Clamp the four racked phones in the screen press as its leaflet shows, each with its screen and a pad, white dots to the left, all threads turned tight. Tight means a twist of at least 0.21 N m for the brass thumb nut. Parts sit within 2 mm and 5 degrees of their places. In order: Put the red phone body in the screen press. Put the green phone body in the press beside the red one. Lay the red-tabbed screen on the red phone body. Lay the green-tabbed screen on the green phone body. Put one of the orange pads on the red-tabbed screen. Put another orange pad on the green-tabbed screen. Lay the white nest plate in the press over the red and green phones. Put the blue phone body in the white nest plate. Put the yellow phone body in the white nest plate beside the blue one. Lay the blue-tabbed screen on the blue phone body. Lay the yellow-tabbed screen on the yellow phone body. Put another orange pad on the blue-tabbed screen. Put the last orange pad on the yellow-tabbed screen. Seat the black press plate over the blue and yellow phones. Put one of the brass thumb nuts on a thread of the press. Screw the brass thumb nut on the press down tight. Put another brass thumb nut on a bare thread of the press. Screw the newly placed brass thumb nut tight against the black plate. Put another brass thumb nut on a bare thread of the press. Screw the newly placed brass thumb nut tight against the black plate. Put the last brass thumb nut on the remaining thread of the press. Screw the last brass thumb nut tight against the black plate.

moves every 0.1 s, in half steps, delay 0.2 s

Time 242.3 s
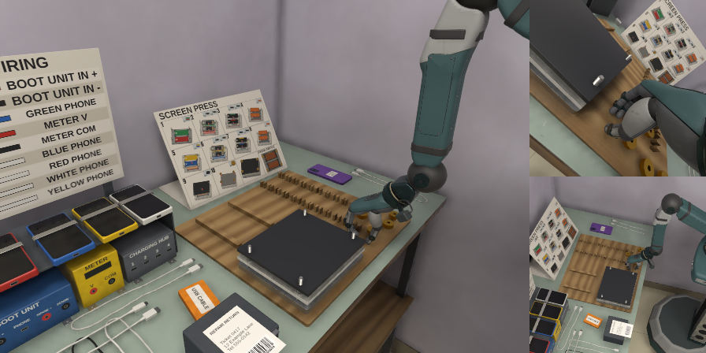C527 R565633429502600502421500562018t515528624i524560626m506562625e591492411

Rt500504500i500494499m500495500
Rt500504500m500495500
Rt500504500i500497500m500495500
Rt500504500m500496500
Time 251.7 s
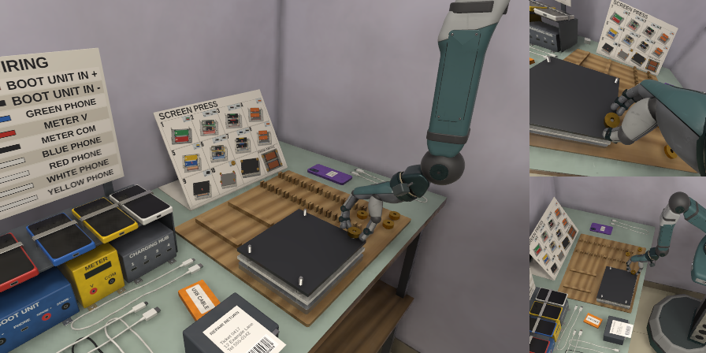C527 R556618415470593482448500585040t514518624i524574626m507572625e592482400

Rt500501500
hold
R500500500502498498500
R498500500508488493500
R496500498515474485500
R494500494522460476500
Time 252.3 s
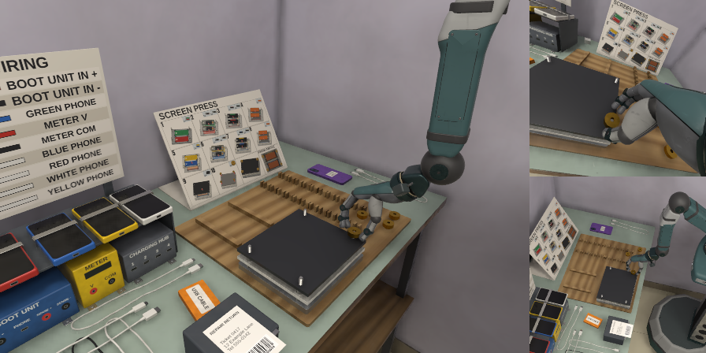C527 R556618415470594482447500585040t515519624i524574625m507574625e592482400

R491500493528450472500
R492498495528448472500
R494500494524452476500
R496500494517466483500
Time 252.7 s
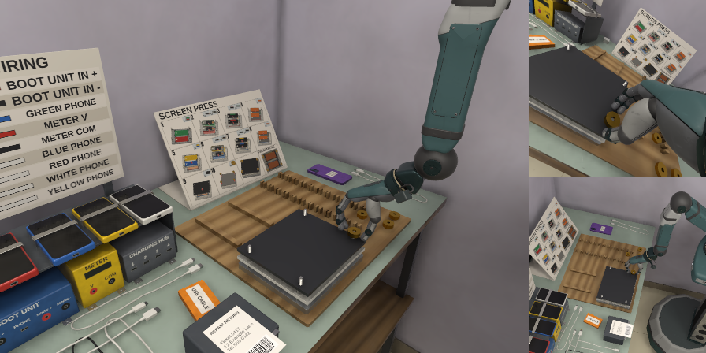C527 R555618415488599491427497568040t515519624i524575625m507574625e593480398

hold
R498500500502496498500
R500500500
hold
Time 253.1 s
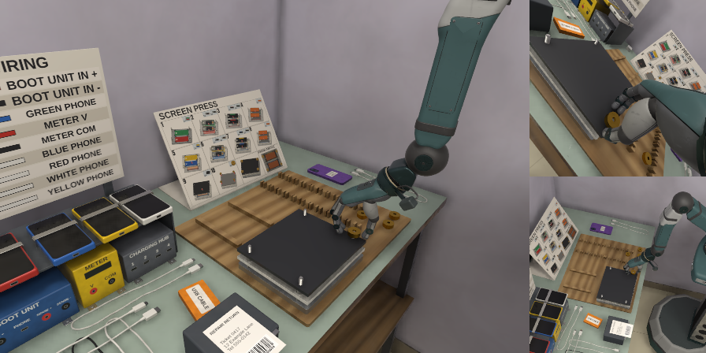C527 R555618414501600502412500548040t515519624i524575625m507574625e593478396

R490500497
R474500494500496502500
R463500492500494500500
R462500497
